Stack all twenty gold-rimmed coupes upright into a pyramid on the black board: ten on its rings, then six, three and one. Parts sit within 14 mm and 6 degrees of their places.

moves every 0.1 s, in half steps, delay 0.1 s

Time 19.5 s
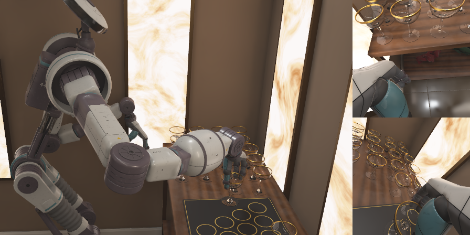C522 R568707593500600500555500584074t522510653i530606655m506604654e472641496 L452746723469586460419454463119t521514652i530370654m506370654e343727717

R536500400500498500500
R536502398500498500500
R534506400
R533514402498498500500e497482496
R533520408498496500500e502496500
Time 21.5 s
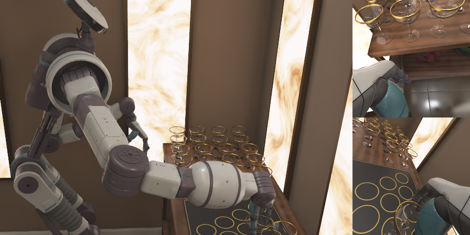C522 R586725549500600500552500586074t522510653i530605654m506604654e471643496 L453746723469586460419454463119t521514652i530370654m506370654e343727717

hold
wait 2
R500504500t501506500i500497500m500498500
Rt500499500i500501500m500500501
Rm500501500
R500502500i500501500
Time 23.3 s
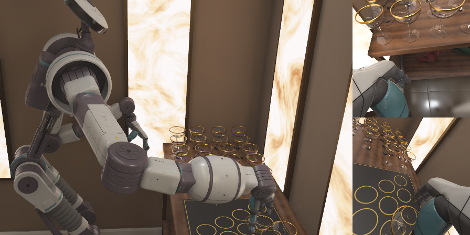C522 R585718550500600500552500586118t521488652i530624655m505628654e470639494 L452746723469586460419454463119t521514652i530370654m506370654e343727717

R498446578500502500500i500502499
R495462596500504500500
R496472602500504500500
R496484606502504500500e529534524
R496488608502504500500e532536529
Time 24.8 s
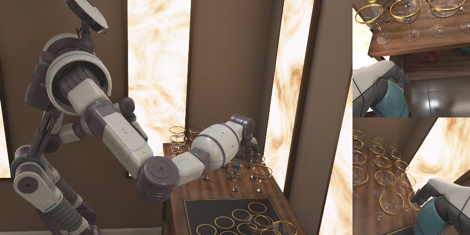C522 R582707628499600500560501580117t521488652i530623656m505628654e494666522 L453746723469586460419454463119t521514652i530370654m506370654e343727717

R497536582500502500500e525534556
R498540562
R497536536
R498530516
R499516504
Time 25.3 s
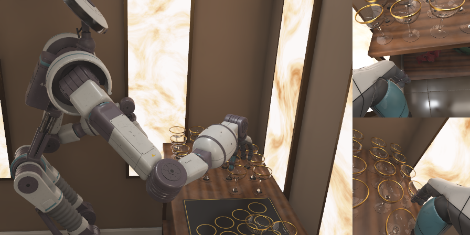C522 R581716648499600499561501579117t521488652i530623656m505628654e500675536 L453746723469586460419454463119t521514652i530370654m506370654e343727717

hold
hold
R498524498t500504501i500504499m500498500
R498546498t500507501i500500499m500494500
R498550498t500510500i500496499m500491500
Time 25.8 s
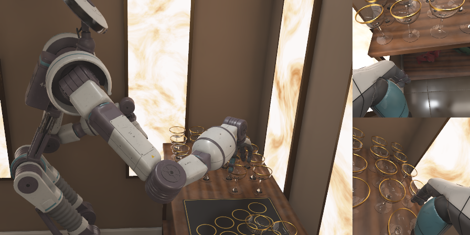C522 R581719648500600500561500579116t521489653i530623656m505628654e499676536 L452746723469586460419454463119t521514652i530370654m506370654e343727717

R500536500t500510500i500492499m500490500
R498522500t500510499i500491499m500489500
Rt500510500i500491500m500489500
Rt500510500i500490500m500489500
Rt500506500i500490500m500490500
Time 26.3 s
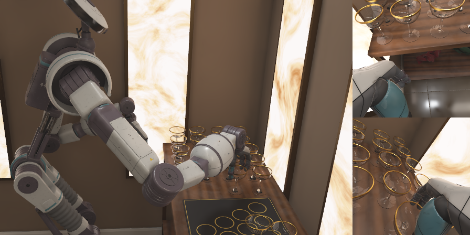C522 R580728648500600500561501579086t522506653i530612654m505612654e497679537 L452746723469586460419454463119t521514652i530370654m506370654e343727717

Rt500499500i500495500m500495500
Rt500501500i500499500m500501500
R502496502t500507500i500498500m500501500
R500484500t500512500i500495500m500498500
R500466500t500513500i500493500m500496500
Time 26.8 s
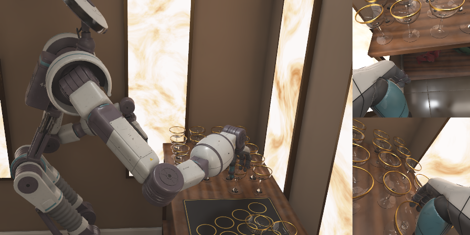C522 R581727648500600500561501579076t521510653i530606654m505605654e497679537 L452746723469586460419454463119t521514652i530370654m506370654e343727717

R500438500500502498500
R500416500500506500500t501512500i499490500m501495500
R500402498500512500500
R501400494500518500500
R504410482500522500500
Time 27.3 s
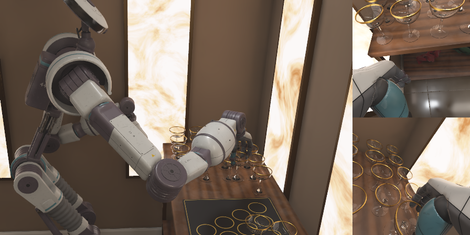C522 R581708648500600500566500575074t521511653i530605655m506604655e500674536 L452746723469586460419454463119t521514652i530370654m506370654e343727717

R511424465500524500500e507466481
R520444440500526502500e497466465
R527462417500528500500e484468455
R529484405500532500500e474474450
R534494400500536500500e470474450
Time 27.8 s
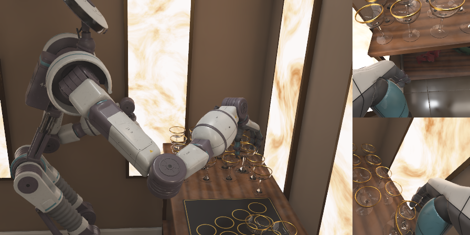C522 R585692633500600500582500557074t521511653i530605655m506604655e500666529 L452746723469586460419454463119t521514652i530370654m506370654e343727717

R532508399500536502500
R533512402500536500500
R531520403500538500500
R531522401498538500500
R532526399498536500500
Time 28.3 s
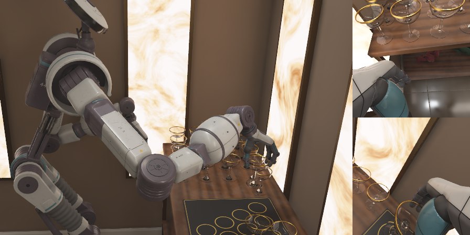C522 R594695607499600501596500527074t521511653i530605655m506604655e492661517 L452746723469586460419454463119t521514652i530370654m506370654e343727717

R533528402498534500500
R533532402498534500500e479484475
R531536403498532500500
R531540407498528498500
R528550415500524500500
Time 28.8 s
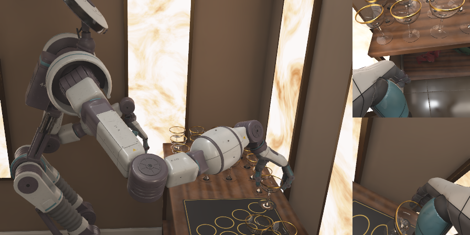C522 R602703580499600500600501496074t521511653i530605655m506604655e486657510 L453746723469586460419454463119t521514652i530370654m506370654e343727717

R524552429500518500500
R517550448498510500500
R510542471498504498500
R504532488
R500516498
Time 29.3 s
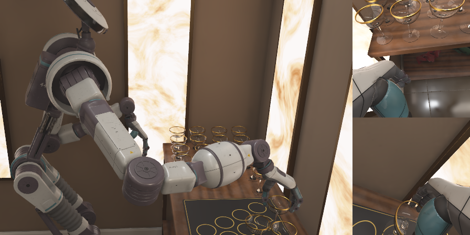C522 R607716566500600500599500485074t521511653i530605655m506604655e483659509 L453746723469586460419454463119t521514652i530370654m506370654e343727717

Rt502513500i500491500m500496499
hold
R498500500
R498502500
R495514493
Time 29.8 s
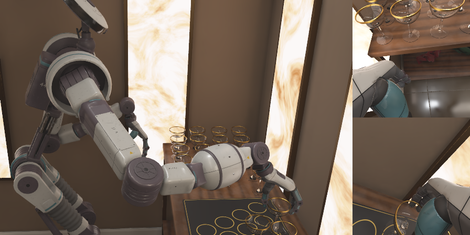C522 R607717566500600500599500485074t522511653i530606655m506604654e482660509 L453746723469586460419454463119t521514652i530370654m506370654e343727717

R489528488
R487534488
R491528493
R495522495
R498516500
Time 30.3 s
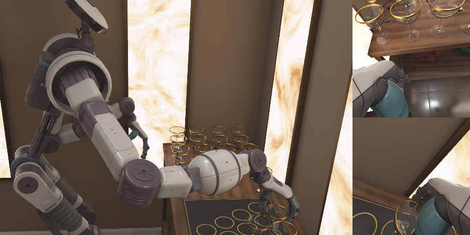C522 R605724563500600500599500485074t522511653i530606655m506604654e480660508 L452746723469586460419454463119t521514652i530370654m506370654e343727717

hold
R500504500
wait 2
Rt500506500i500495500m500498500
R500502500t500501500i500500501m500500501
Rt500499500i500501500m500501500
hold
Rt500499500i500501499m500501499
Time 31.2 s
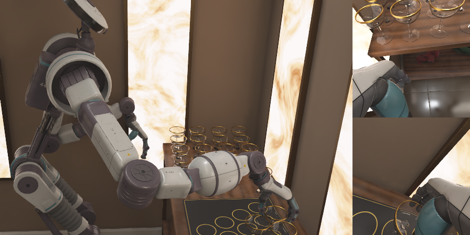C522 R605725564500600500599500485076t522509653i531607655m506605655e479661508 L452746723469586460419454463119t521514652i530370654m506370654e343727717

Rt500499500i500501500m500502500
Rt500495500i500505500m500505500
R500498500t500492500i500508500m500509500
R500496500t500490500i499510500m500511500
R500492500t499489500i499510500m500512500
R500478500t499489500i499506501m500511500e503484494
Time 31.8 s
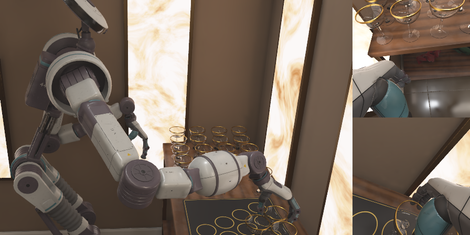C522 R605725564500600500599500485094t522501653i530616655m505614654e480661508 L452746723469586460419454463119t521514652i530370654m506370654e343727717

R500462502t500491499i500505500m500510500
R501442510i500504500
R501434526500496502500i500505499
R503434551500488500500
R506444575500480500500
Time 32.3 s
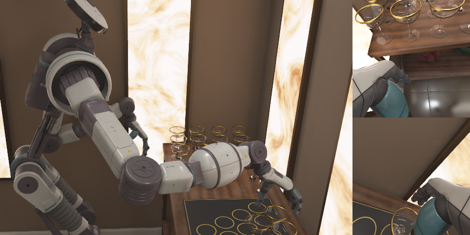C522 R605714566500600500599500486118t522489653i530627655m505628655e481657507 L452746723469586460419454463119t521514652i530370654m506370654e343727717

R506462594500474500500
R506474604500470500500
R506484606500468500500
R506490606500466500500
R504498605500464500500e540518550
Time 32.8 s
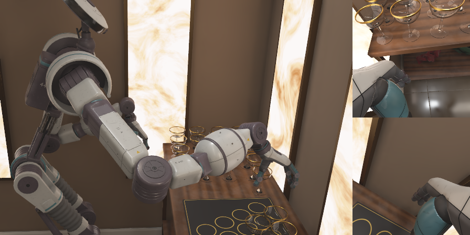C522 R606704590500600500600500510119t522488652i530628654m505628654e490662516 L452746723469586460419454463119t521514652i530370654m506370654e343727717

R506502604502464500500
R506504604502464500500
R504508605500464500500
R506510606500466500500
R506516606502468500500
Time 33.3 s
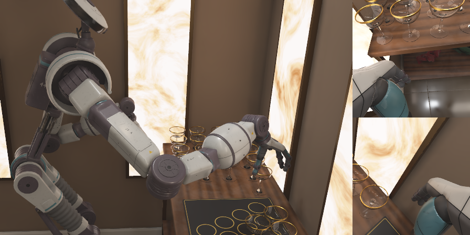C522 R608705618500600499591500542119t522488652i530628654m505628654e500667531 L452746723469586460419454463119t521514652i530370654m506370654e343727717

R506522604502470500500
R505530598502474500500
R503538579500482500500
R502542557500490498500
R502538533
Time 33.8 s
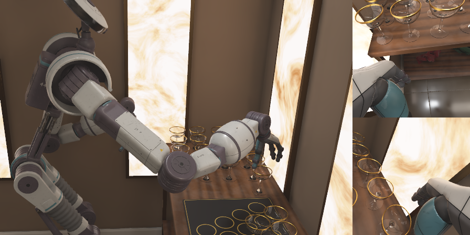C522 R609712644499600500578501563119t522488652i530628654m505628654e509673549 L452746723469586460419454463119t521514652i530370654m506370654e343727717

R500530514
R499516504
hold
R500500500
hold
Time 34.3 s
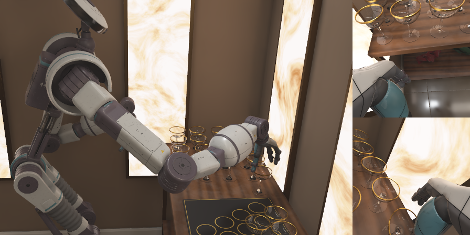C522 R609718649500600500577500564119t522488652i530628654m505628654e509676553 L452746723469586460419454463119t521514652i530370654m506370654e343727717

R500504500t500504501i500498501m500498500
R498522500t500507501i500495501m500495500e498502498
R498542500t500510500i500492500m500492500
R498548498t499510500i500491500m500490500
R500538500t499510499i500491499m500489500
R500522498t500510500i500491500m500489500
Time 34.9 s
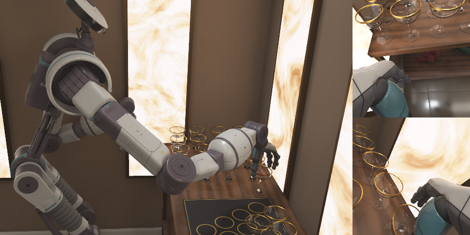C522 R609725649500600500577500564099t522499653i530618655m505620654e508678553 L452746723469586460419454463119t521514652i530370654m506370654e343727717

R500508500t500510500i500490500m500490500
R500500500500498500500t500506500i500490500m500490500
Rt500501500i500501500m500501500
Rt500504500i500501500m500503500
Rt500509500i500498500m500502500
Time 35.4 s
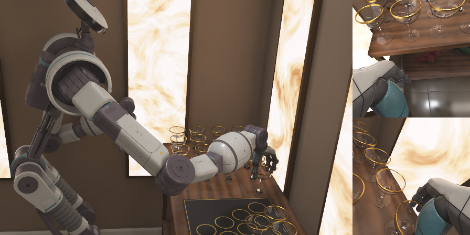C522 R609728648500600500576500565076t521509653i529606655m506605654e507679553 L452746723469586460419454463119t521514652i530370654m506370654e343727717

Rt501510500i500495500m500498500
Rt501511500i500491500m500494500
R502492500
R500476500t501511500i500490500
R499456494
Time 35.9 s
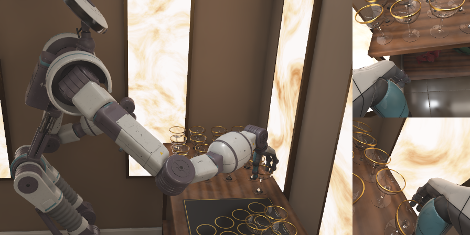C522 R609728648500600500576500565073t521513653i530607655m505606655e507679553 L452746723469586460419454463119t521514652i530370654m506370654e343727717

R492442481
R485438462t500512499
R475444434
R467456413
R463468400e460464408
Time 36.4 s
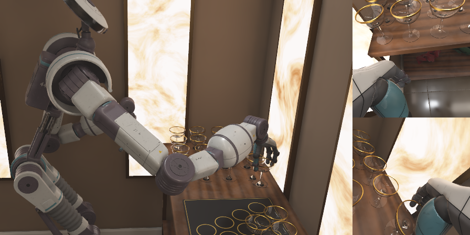C522 R606714641500600500576500565072t521513653i530607655m505605655e506674545 L453746723469586460419454463119t521514652i530370654m506370654e343727717

R461478398
R462482396
R461488396
R462492394
R460498394500498502500
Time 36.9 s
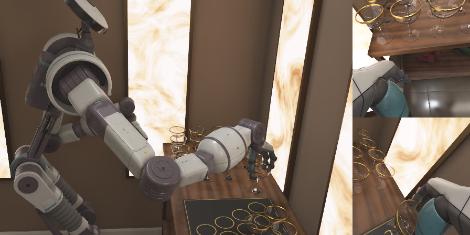C522 R596708614501600500576499565072t521513653i530607655m505605655e493664520 L453746723469586460419454463119t521514652i530370654m506370654e343727717

R460500396
R461506398
R463514400e444420434
R466524409
R473534428
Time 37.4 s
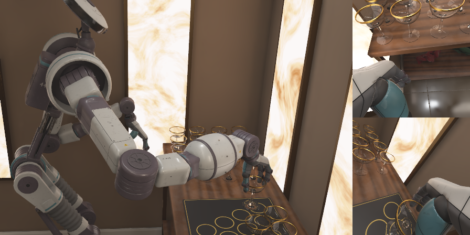C522 R586709587501600500576500565072t521513653i530607655m505605655e477647500 L452746723469586460419454463119t521514652i530370654m506370654e343727717

R482538451
R491536475500500502500
R497526490
hold
hold
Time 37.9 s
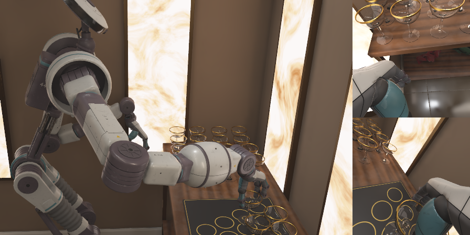C522 R581717575500600500576500565072t521513653i530607655m505605655e471639495 L452746723469586460419454463119t521514652i530370654m506370654e343727717

R498498500
Rt502511499
R502506498
R505522493
R506532489
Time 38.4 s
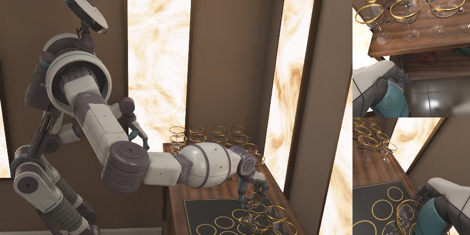C522 R581718575500600500576500565072t522513653i530607655m505605655e471639495 L452746723469586460419454463119t521514652i530370654m506370654e343727717

R506532489
R505526493
R502520498
R500512500
hold
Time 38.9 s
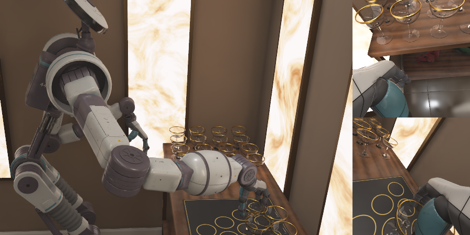C522 R583725573500600500576500565072t522513653i530606655m505605655e471644496 L452746723469586460419454463119t521514652i530370654m506370654e343727717

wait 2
Rt500509500i499493500
Rt500504500i500497500m500499500
Rt500499500i500501500m500501500
hold
Ri500501500m500501500
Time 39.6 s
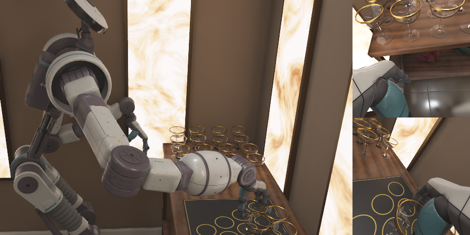C522 R583726573500600500576500565074t522512653i530607655m505605655e471644496 L452746723469586460419454463119t521514652i530370654m506370654e343727717

Rt500499500i500501500m500502500
R500498500t500497500i500503500m500503500
Rt500492500i500506500m500506500
Rt500488500i500509500m500509500
R500498500t500488500i500510500m500510500
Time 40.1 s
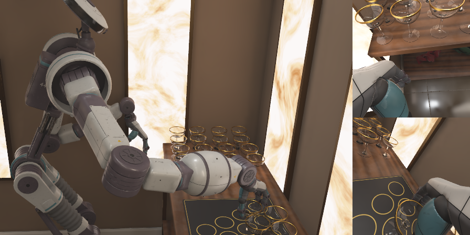C522 R583726572500600500576500565082t522508653i530611655m505609655e471644496 L452746723469586460419454463119t521514652i530370654m506370654e343727717

R500496500t500490500i500508500m500511500
R500492500t500491500i500510500m501511500
R500478500t500492499i500509499m501509500
R500462502
R492444513i500501500
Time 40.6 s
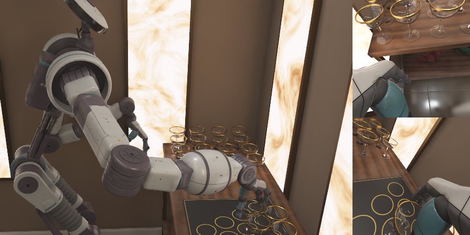C522 R583724572500600500576500565117t522490653i530628654m506626655e471642496 L452746723469586460419454463119t521514652i530370654m506370654e343727717

R480434528500498500500i500499501
R467438548500496500500
R454450569500496500500
R444462583500496500500
R442472589500496500500
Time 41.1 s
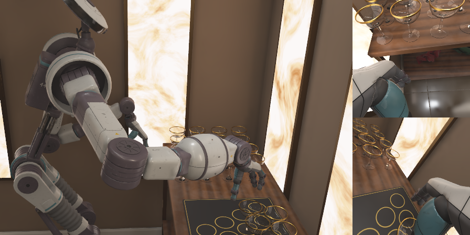C522 R576709582500600500575500567119t522488652i530627654m506628655e471636494 L452746723469586460419454463119t521514652i530370654m506370654e343727717

R439482591500494500500
R439488593502492500500
R439492593502492500500
R439496593500494500500e523546525
R437498592500494502500
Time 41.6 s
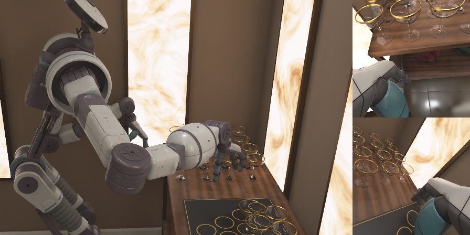C522 R560704607501600500571500571119t522488652i530627654m506628655e473643497 L452746723469586460419454463119t521514652i530370654m506370654e343727717

R437500594502492502500
R439504593502492500500
R439506593500492500500
R439506593500494500500
R439508595500494500500
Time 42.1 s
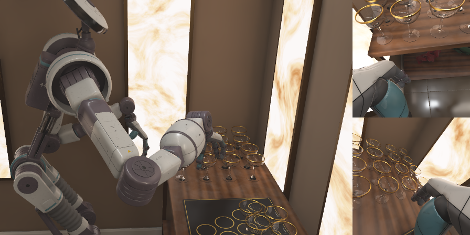C522 R544705632500600500566500575119t522488652i530627654m506628655e480659507 L452746723469586460419454463119t521514652i530370654m506370654e343728717

R439510593500494500500
R439514593500494500500
R441520591502494500500
R444526587502494500500
R452534572500496500500
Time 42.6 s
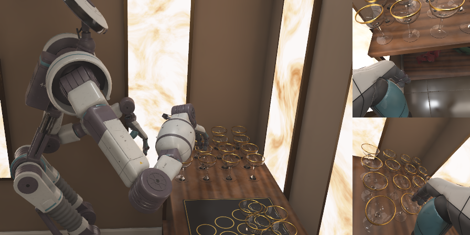C522 R528708656500600500562500578119t522488652i530627654m506628655e488679526 L452746723469586460419454463119t521514652i530370654m506370654e343728717

R462538555
R477536535
R488530517
R496518503
hold
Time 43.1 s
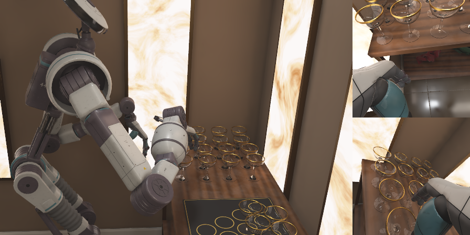C522 R519717670500600500561500580119t522488652i530627654m506628655e488691538 L452746723469586460419454463119t521514652i530370654m506370654e343728717

hold
hold
R499522506t500506501i500499500m500499500e496502499
R497544508t500509501i500496500m500496500
R497550506t500511501i500494500m500492500
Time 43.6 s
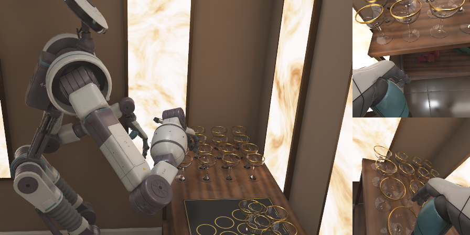C522 R519719670500600500560500580117t522489652i530626655m506628655e487691538 L452746723469586460419454463119t521514652i530370654m506370654e343727717

R497540504t499511500i500494499m500490500
R500522502t499511500m500490500
R500508500t500511500i500495499m500490500
Rt500506500i500493500m500489500
Rt500499500i500491500m500489500
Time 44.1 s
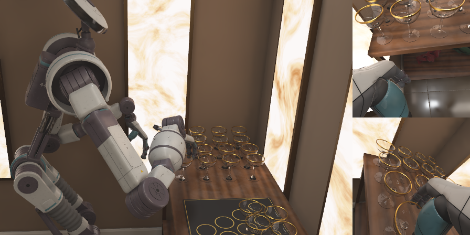C522 R518728671500600500560500580086t521507653i530615655m506614655e484693538 L452746723469586460419454463119t521514652i530370654m506370654e343727717

Ri500490500m500495500
Rt500498500i500497500m499495500
R500496500i500501500m499500500
R500484500t500505500i500500499m500499499
R500466500t500510500i500495499m500498499
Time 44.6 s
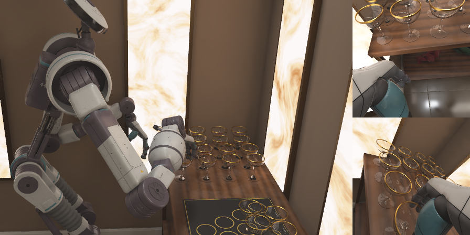C522 R518728671500600500560500580078t521506653i530606655m505604655e484693538 L452746723469586460419454463119t521514652i530370654m506370654e343727717

R500440500t500513500i500492500m500496499
R500418498500502500500t500511500
R500402498500508502500t501512500i500491500m500494500
R503396496500512502500e545474524
R514396488500514500500
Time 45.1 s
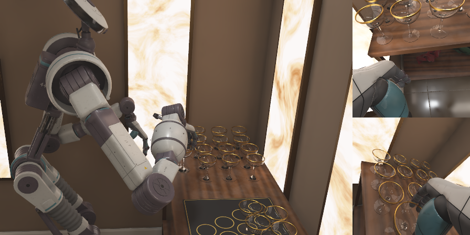C522 R518711670500600500562500578075t521509653i530605655m505603654e490690540 L452746723469586460419454463119t521514652i530370654m506370654e343727717

R526406475500514500500
R544424457500516500500
R560442443498518500500
R572460433498520502500
R576476429500522502500
